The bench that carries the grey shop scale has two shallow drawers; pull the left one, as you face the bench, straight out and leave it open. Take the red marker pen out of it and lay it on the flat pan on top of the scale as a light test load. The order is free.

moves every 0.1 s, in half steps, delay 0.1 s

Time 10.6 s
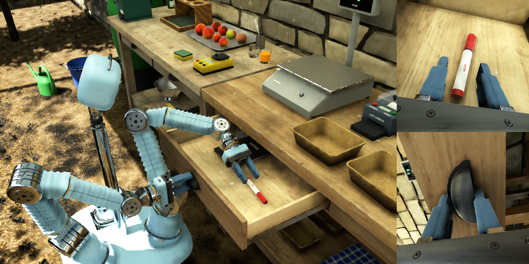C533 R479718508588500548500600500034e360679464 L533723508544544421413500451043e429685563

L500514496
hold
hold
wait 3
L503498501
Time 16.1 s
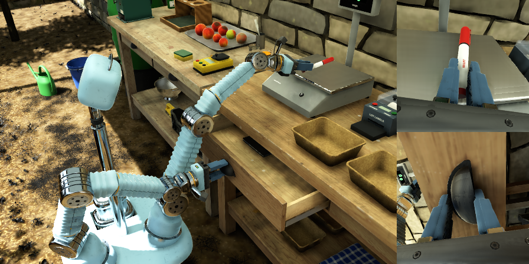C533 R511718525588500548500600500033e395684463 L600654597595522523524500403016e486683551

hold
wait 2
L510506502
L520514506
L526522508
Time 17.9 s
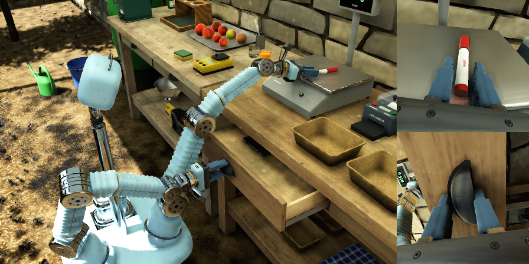C533 R511718525588500548500600500033e395684463 L606661599594523525525501403036e488684551

hold
L497496499
L488488497
L470472491500502500500
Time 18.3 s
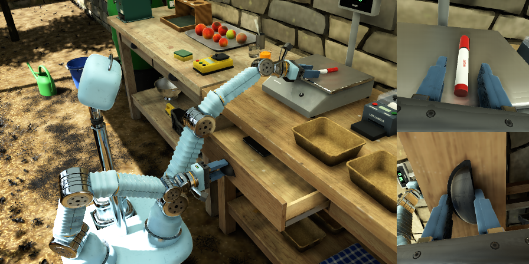C533 R511718525588500548500600500033e395684463 L606661599594523524525501403046e488684551

L443462486
L416462478499504503500
L399476468499506503500
L395494459498508505500e401470450
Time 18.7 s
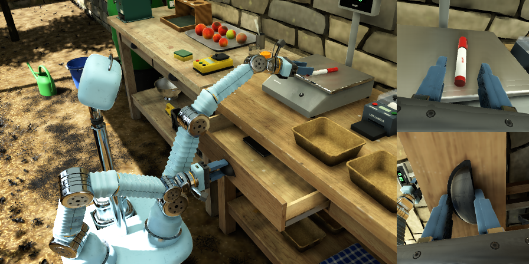C533 R511718525588500548500600500033e395684463 L596655596595523523524501403046e480681548

L399512450499508507500
L407526438499508507500
L415534431499508507500
L419538426497508508500
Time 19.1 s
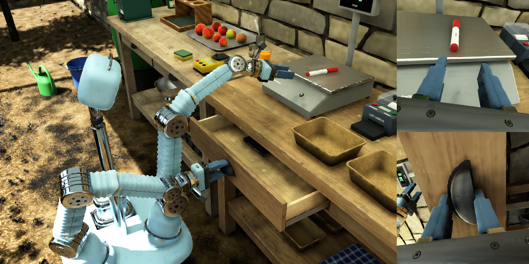C533 R511718525588500548500600500033e395684463 L577657587595526518518501402046e460676538

L424540422498510510500
L425542419497510508500
L428544420499510507500
L430544421499510507500
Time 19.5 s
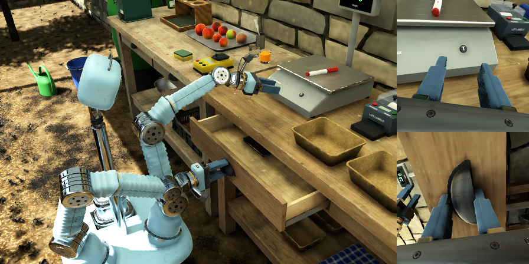C533 R511718525588500547500600500033e396684463 L562665572594530512513500401046e441677529

L439538431499508507500
L452528447499506507500
L472516466
L486506484499502503500
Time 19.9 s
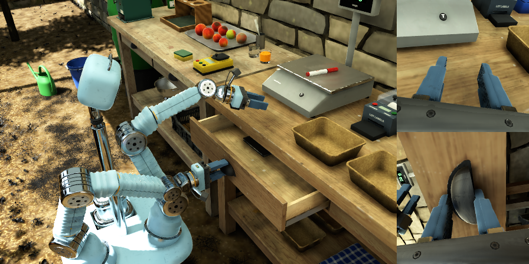C533 R511718525588500548500600500033e396684463 L550673558594534507508500400046e427681522

hold
hold
hold
R484494489
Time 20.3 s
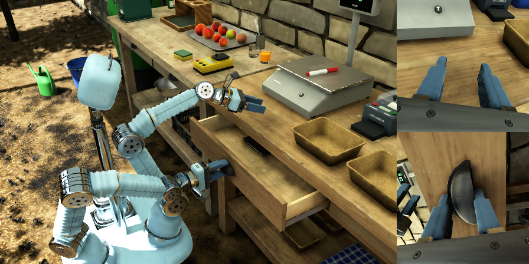C533 R511718525588500548500600500033e396684463 L548674556593535506507500400046e426682521

R467494480
R442494467
R427494458
R419494455
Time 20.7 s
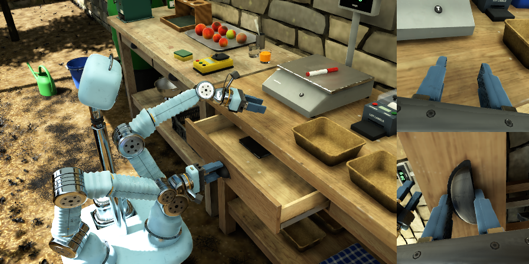C533 R505718521588500548500600500033e391683462 L548675556593535506507500400046e426682521

R415494452
R415494452
R415494452
R422494456
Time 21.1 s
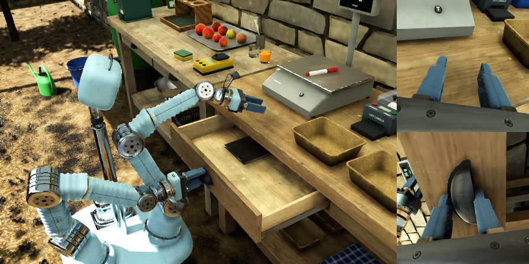C533 R489718513587500548500600500033e374680460 L548674556593535506507500400046e426682521

R427494458
R442494467
R458494475
R476494484
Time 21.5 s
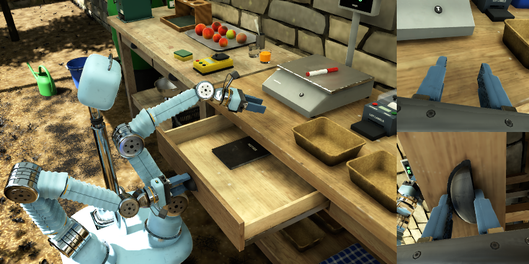C533 R476718506587500549500600500033e358679465 L548674556593535506507500400046e426682521

hold
hold
hold
R497490499500500500500
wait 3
R498490501
hold
hold
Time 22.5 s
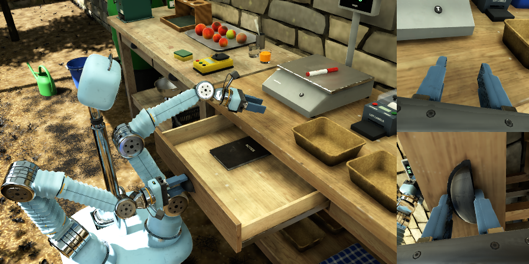C533 R475718506587500549500600500034e355679466 L548674556593535506507500400046e426682521

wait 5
R498496501500500500527
hold
R498500501
hold
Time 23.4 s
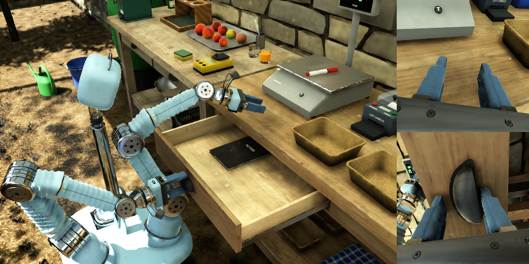C533 R475718506587500549500600500058e355679466 L548674556593535506507500400046e426682521

R496502500
R478500486500504500500
R459498466
R452488440
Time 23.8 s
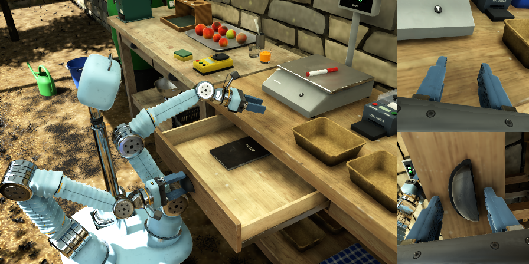C533 R472718504588500548500600500061e353679467 L548674556593535506507500400046e426682521

R462476418
R482468405
R500464402
R508468418
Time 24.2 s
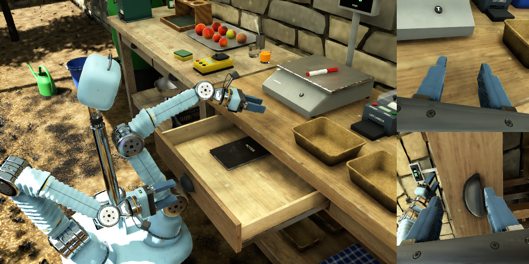C533 R466714488588500547500600500061e344679474 L548674556593535506507500400046e426682521

R508476440
R505486467
R503492488
hold
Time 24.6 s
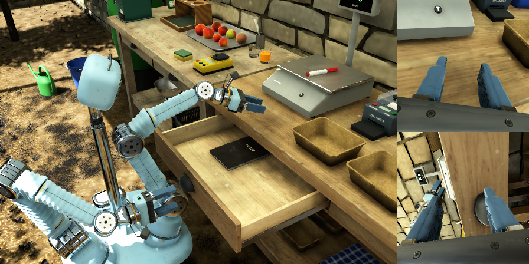C533 R468710477588500547500600500061e345679471 L548674556593535506507500400046e426682521

hold
hold
hold
hold
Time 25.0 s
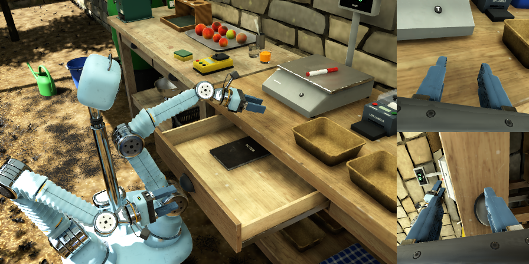C533 R468710477588500547500600500061e345679471 L548674556593535506507500400046e426682521

hold
hold
hold
hold
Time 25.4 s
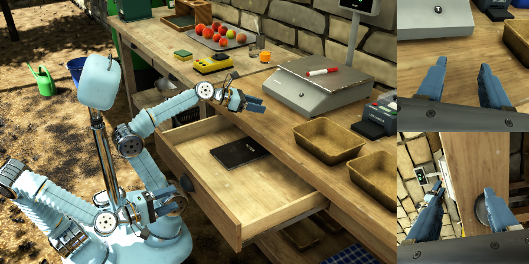C533 R468710477588500547500600500061e345679471 L548674556593535506507500400046e426682521

done
